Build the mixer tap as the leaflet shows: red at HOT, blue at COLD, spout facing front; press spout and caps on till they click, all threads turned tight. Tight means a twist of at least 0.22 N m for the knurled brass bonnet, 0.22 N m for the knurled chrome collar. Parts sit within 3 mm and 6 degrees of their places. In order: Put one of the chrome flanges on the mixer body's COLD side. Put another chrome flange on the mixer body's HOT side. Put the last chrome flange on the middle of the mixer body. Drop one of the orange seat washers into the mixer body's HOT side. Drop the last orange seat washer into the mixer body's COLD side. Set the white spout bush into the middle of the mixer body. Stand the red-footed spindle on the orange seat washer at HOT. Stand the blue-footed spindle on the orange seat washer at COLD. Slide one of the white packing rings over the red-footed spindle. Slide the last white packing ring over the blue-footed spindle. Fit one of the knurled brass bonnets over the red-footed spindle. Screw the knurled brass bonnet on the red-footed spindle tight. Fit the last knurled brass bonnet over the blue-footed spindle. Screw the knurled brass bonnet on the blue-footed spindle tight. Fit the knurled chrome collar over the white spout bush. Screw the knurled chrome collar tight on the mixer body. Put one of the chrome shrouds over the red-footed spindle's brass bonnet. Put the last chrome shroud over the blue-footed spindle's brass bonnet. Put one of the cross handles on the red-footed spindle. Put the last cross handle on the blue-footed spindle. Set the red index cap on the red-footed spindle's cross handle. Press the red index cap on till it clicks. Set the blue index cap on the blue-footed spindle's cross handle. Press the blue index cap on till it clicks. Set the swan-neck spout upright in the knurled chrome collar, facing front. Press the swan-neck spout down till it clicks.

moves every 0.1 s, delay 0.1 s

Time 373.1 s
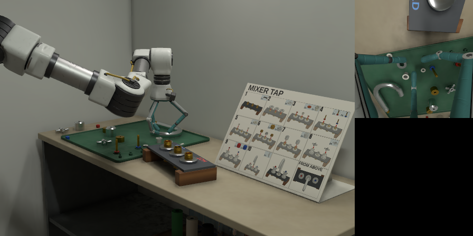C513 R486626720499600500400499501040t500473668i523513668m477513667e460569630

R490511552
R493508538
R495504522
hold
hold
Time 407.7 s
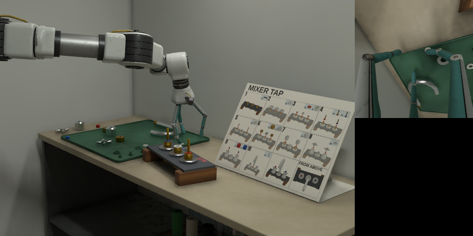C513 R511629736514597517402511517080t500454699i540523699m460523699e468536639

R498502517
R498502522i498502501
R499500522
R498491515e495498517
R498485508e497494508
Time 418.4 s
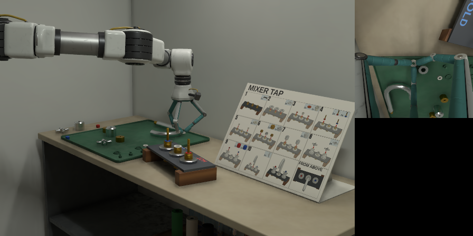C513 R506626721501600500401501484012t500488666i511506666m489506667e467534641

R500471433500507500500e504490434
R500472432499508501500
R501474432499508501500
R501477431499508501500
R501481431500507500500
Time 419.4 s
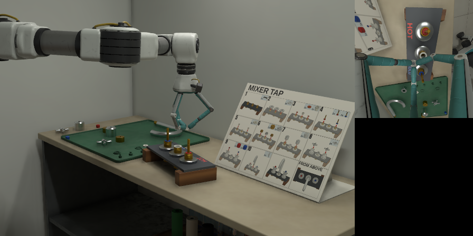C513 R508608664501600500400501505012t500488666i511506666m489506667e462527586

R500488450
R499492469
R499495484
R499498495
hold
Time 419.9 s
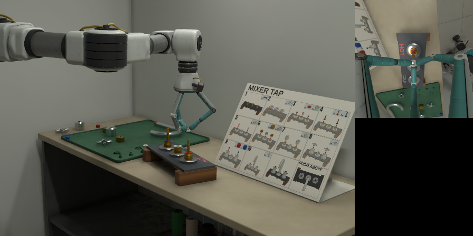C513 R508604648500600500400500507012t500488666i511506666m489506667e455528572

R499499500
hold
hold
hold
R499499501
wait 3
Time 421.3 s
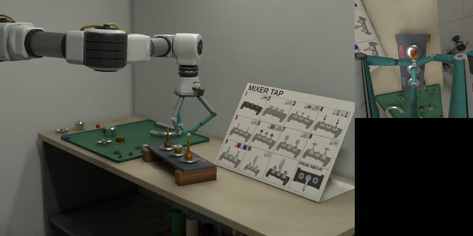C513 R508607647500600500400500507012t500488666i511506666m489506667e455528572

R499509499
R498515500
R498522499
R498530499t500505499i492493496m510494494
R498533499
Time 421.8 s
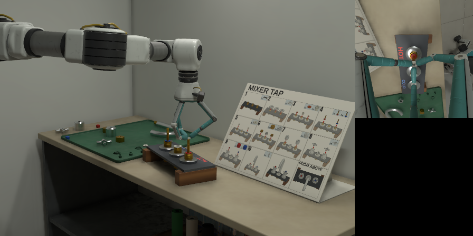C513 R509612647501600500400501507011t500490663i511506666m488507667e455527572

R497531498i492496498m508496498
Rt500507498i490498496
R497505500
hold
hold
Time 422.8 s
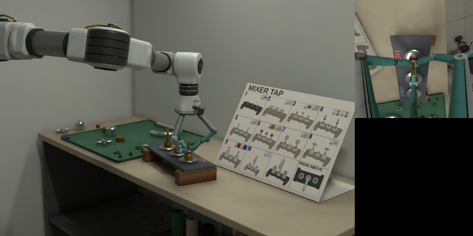C513 R509621647500600500400500507012t500488666i512506667m489505666e456527573

Rt500497500i502502500m497502500
Rt500494501i505503500m496503501
Rt500494501i504503500m496502501
Rm497502501
Rt500499501
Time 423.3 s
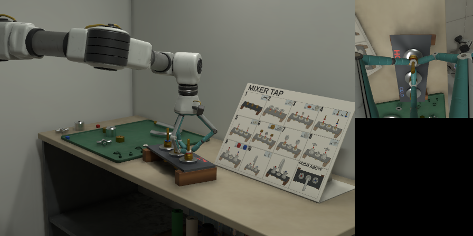C513 R508621647500600500400500507025t500481667i517509667m484509667e456527573

hold
hold
R499492499
R499482499e500504499
R499471500
R498464501
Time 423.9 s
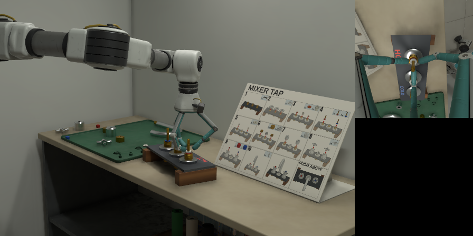C513 R508619647500600500400500507028t500480668i518510667m483510667e456527573

R495464506
R491469514
R485477529500497500500
R478487544500493500500
R472495555500488500500
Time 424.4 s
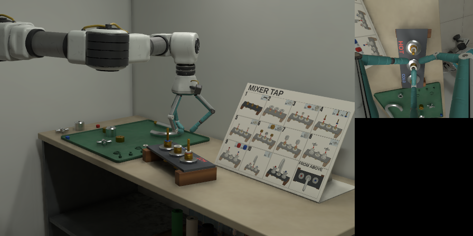C513 R506607651500600500400500506028t500480668i518510667m483510667e456528573

R469499561500485500500
R468500562500482500500
R469501562500481500500
R469505561500480500500
R470512560501480500500
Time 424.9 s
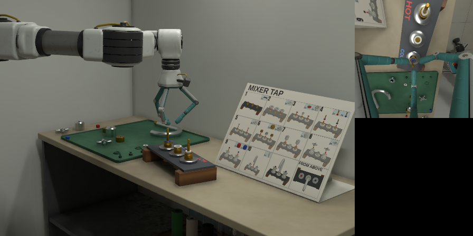C513 R494606678500600499402500482028t500480668i518510667m483510667e463527589

R471521557501480500500
R472528555501481500500
R473533553500482500500e508506551
R473534553501483500500
R473534553501485500500
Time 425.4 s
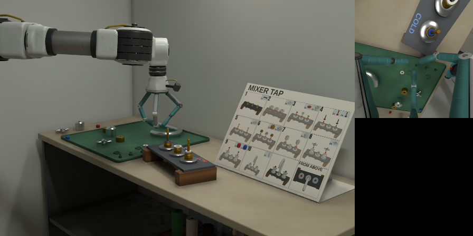C513 R482617702500600499410500456028t500480668i518510667m483510667e469530610

R473534553501487500500
R475532548501490499500
R478527541501493499500
R484519529
R490509516
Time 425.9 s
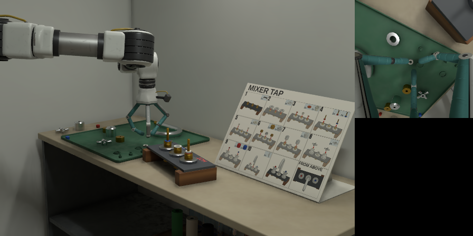C513 R473630722500600500419500442028t500480668i518510667m483510667e469534632

R496503506
R498499501
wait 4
R499498498
hold
hold
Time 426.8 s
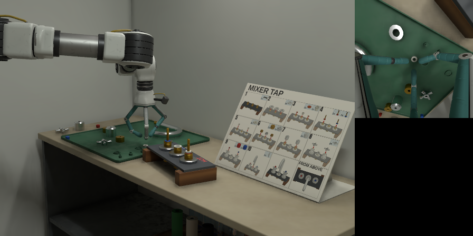C513 R471632725500600501419501441028t500480668i518510667m483510667e468535636

hold
hold
R498509500
R498519500
R499525499
R499522499
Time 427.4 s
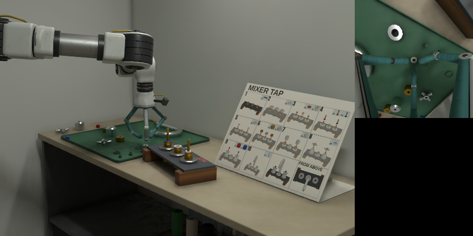C513 R471635725500600500419500441028t500480668i518510667m483510667e468536636

R499513499500500500500
hold
hold
hold
Rt500505500i496498500m504498500
hold
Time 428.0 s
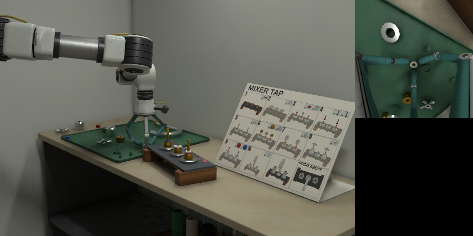C513 R471641725500600500419500442027t500480667i518510667m483510667e468538637

Rt500505500i496498500m504498500
Rt500504500i496498500m504498500
Rt500504500i496498500m504498500
Rt500499500i499500500m500500501
Rt500502499i497498498m503498498
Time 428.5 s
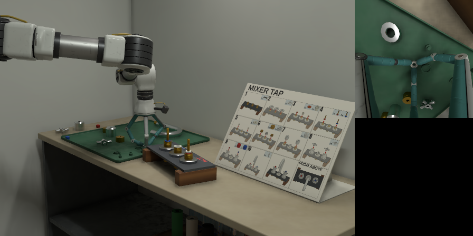C513 R471641725500600500419500441015t500487667i512507668m488507668e468538637

Rt500503498i496497497m504497497
R499496500t500504498m505497497
R499489499i496498498e501493500
R500481497e501492496
R502472494t500503499i495498498e502490491
R506466485500504500500i495497498m505497498e503490481
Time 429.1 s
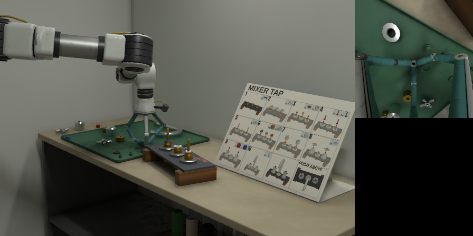C513 R471639725500600500419500441012t500488666i511506666m489506666e468537637

R512464471500510500500t500504498i494497497m506497497e505486468
R517464460500516500500t500505497i493496496
R519467455500520500500t500506497m507496496
R518469457500522500500t500506496i492495495
R517472459499523500500
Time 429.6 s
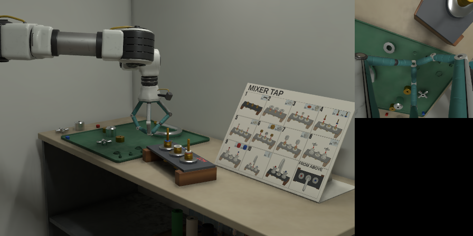C513 R476626715500600501413501451012t500488666i511506667m489506667e470532623

R517472461499523500500
R517473461499523500500
R518471459500524500500
R518470457500524500500
R518471457500521500500
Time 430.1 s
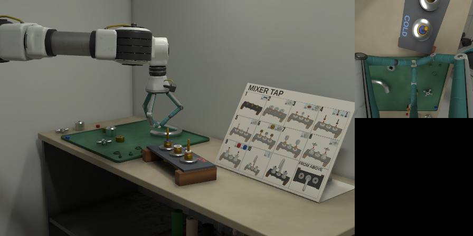C513 R484615699501600500402501483012t500488666i511506667m489506667e468529606

R517475460499515500500
R512481470499509500500
R507489483
hold
hold
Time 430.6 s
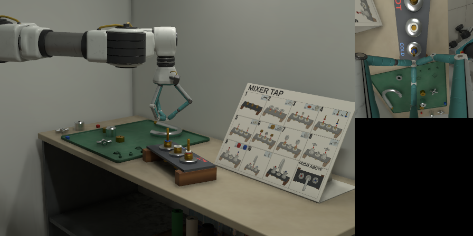C513 R491604682500600500400500507012t500488666i511506667m489506667e465529593

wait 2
R498498499
R499499499
R500506495
R501512492
R501514492
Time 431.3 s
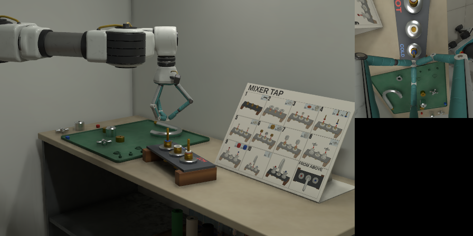C513 R492605682501600500400501507012t500488666i511506667m489506667e465529593

R500511495
R499509498t500506497i492494495m508495495
R498510499
R498515499
R499521499
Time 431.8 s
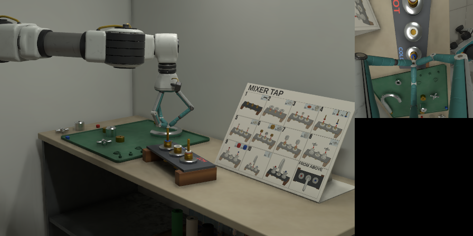C513 R492610680500600500400500507012t500488666i511506667m489506666e465529592

R499526499
R499526499
R498518499
hold
hold
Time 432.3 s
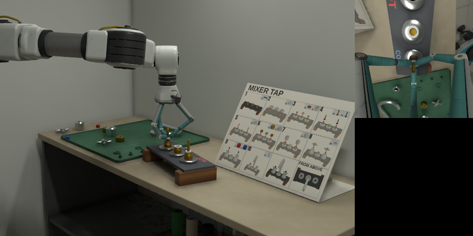C513 R492620679500600499400500507012t500488666i511506667m489506666e465530593

hold
hold
Rt500503498i496497498m504498498
Rt500500501i499500500m501500500
Rt500499500i501500500m499500500
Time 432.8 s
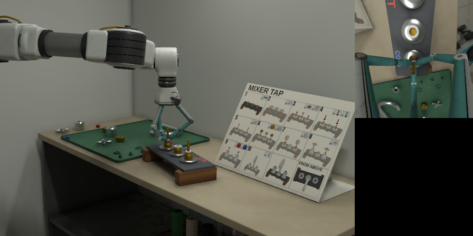C513 R492621680500600500400501507012t500488666i511506667m489506666e465530593

Rt500498500i502501500m498501500
R499499500t500497500i503502500m497501500
Rt500495500i504503500m495503500
Rt500495501m496503501
Ri502502501
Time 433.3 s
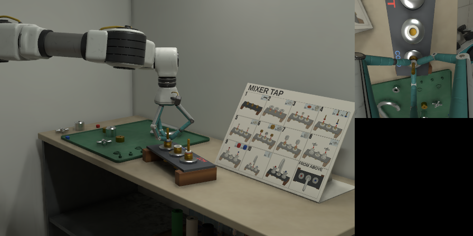C513 R492621680500600500400500507019t500484666i514508667m486508667e465530593

hold
hold
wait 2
R498492499
R498482499
R498471500
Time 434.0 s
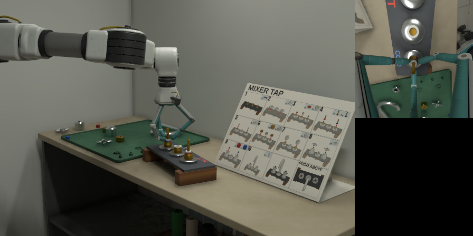C513 R492620680500600500400500507025t500481667i516510668m484510667e465530593

R498464500
R495465505
R490471512500499500500
R480482524500497500500
R471493537500494500500e508497529
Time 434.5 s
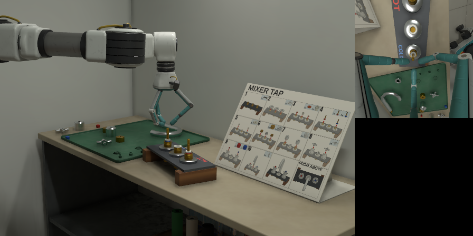C513 R491608682501600500400501507025t500481667i516510668m484510667e465529593

R462503547500491500500e510498539
R459508552500490500500e510499546
R460509550500490500500
R466507543500493500500
R475505530500495500500
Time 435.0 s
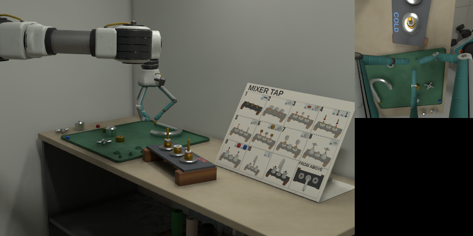C513 R476610701501600500400501494025t500481667i516510668m484510667e468528608

R486502516
hold
hold
R498499499
hold
Rt500499501i501500500
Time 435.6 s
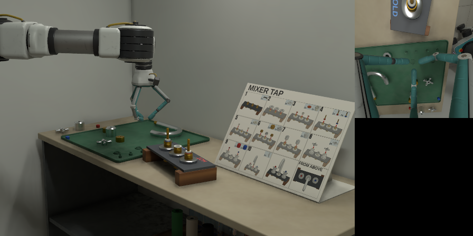C513 R471611707500600500400500491025t500481667i516510668m484510667e469529616

Rt500490511i508504510m492504510
Rt500466526i528516526m472516526
Rt500442529i550529530m449529530
Rt500443518i554531518m446531518
Rt500467506
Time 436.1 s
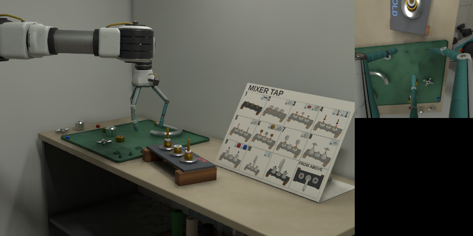C513 R471611707500600500400500491124t500430698i559534699m441534699e469529616

Rt500483499i515509499m485509499
Rt500493499
Rm499501500
R498499501t500503500i497498500m504498500
R491501510t500510500i492495500m509495500
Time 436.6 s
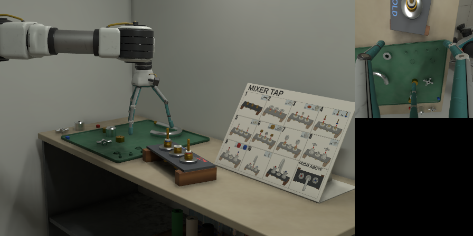C513 R471611707500600500400500491175t500404699i583548699m417548699e469529616

R482504521500498500500t500512500i489494500m511494500
R472507534500495500500t500512500i490494500m511494500
R466509543500493500500t500512500i490494500m511494500
R462510548501491500500t500512500i490494500m511493500e497503549
R461511549501490500500t500512500i490494500m511493500e494504553
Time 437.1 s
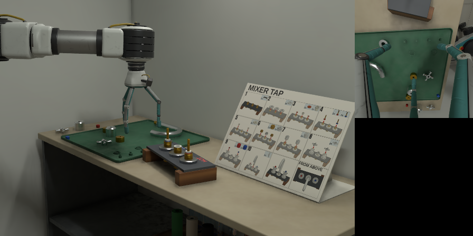C513 R464613717500600500401500487144t500422700i568539699m433539699e469530626

R461512549501490500500t500512500i489494500m511493500e492503552
R463512547500491500500t500512500i489494500m511494500
R469515539500494500500t500512500i489494500m511494500
R476515529500496500500t500512500i489494500m511494500
R485512516t500512500i490494500m511494500
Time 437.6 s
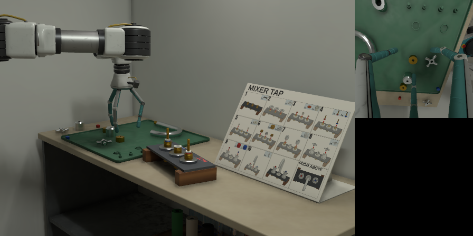C513 R448620738500600499403500474099t500444700i549529699m452528699e466532648

Rt500512500i490494500m511494500
Rt500512500i490494500m510494500
Rt500512500i490494500m510494500
Rt500512500i490494500m510494500
Rt500505500i491495500m504497500
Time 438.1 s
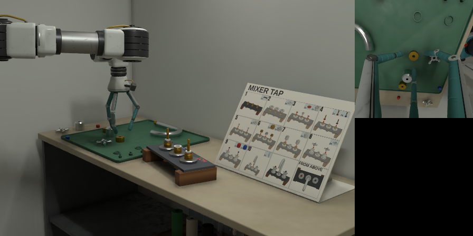C513 R446622741500600500404500473060t500464700i533519699m469518699e464533653

Rt500504500i496497500m504498500
Ri499499500m502499500
R499505499t500511497i490494497m512493497
R500515499t500504499i495498499m504498499
R500524499t500498501i500501501m498501501
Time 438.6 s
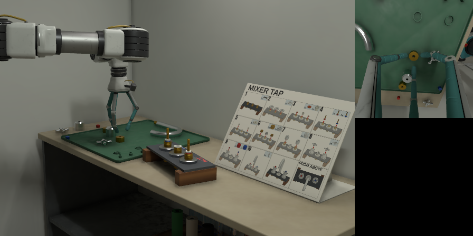C513 R446623741500600500404500473036t500476698i522512698m480512698e465533653

R500526500
R499520500
Rt500499500i501500500
R499503499501500499500
hold
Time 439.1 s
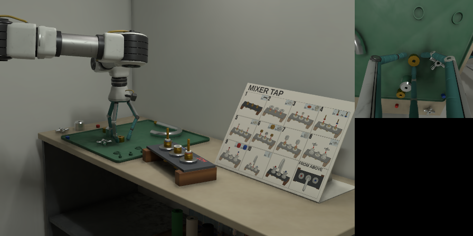C513 R446632741500600499404500473045t500471700i525515700m475515700e464537654

hold
hold
Rt500503500i497498500m503498500
Rt500505500i496497500m505497500
Rt500505500i495497500
Rt500505500i495498500m505497500
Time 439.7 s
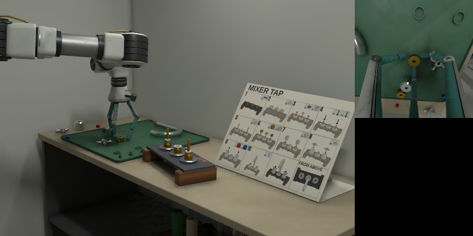C513 R446632741500600500404500473042t500472700i524514700m477514700e464537653

Rt500501500i499500500m501499500
Rt500505498i494497498m507496498
Rt500510497i487493496m513493496
Rt500508497i489493496m512494496
R499496499t500509498i487492496m513493496
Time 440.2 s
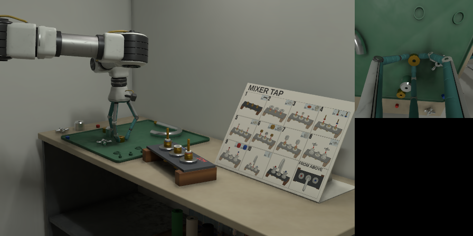C513 R446632741500600500404500473030t500479699i519511699m482510699e464537653

R499487498t500510497i486492495m514492495
R502475494i485492495
R510468482
R519466468i485491494m515491494
R528469455t500512497i483490494m517490494e513484450
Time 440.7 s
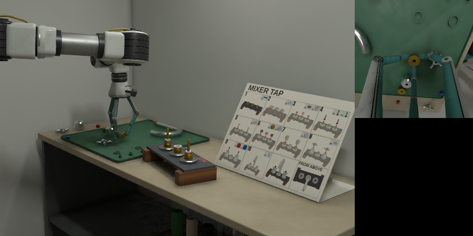C513 R447626740501600500404501473029t500480698i518511699m482510699e465535651

R533471448t500514496i481488493m519489493
R535473444i480488493
R535473443
R535473442
R535473443
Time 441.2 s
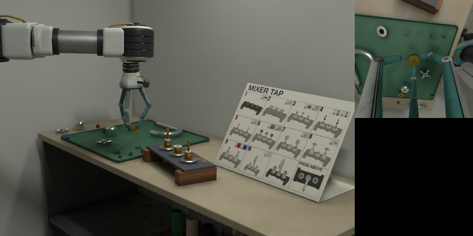C513 R461614719501600501404501473028t500480698i518510699m482510699e469530627

R535474443
R535473443
R536473443
R536474443
R536477442
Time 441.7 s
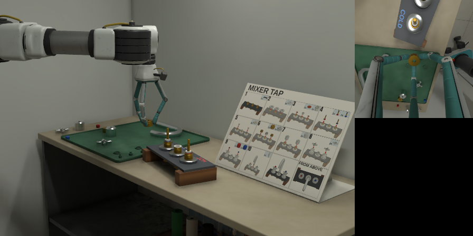C513 R475605698501600501404501473028t500480698i518510699m482510699e468528603

R537481441499500500500
R537486440
R537491440
R538494440m520490493
R537496440e484502467
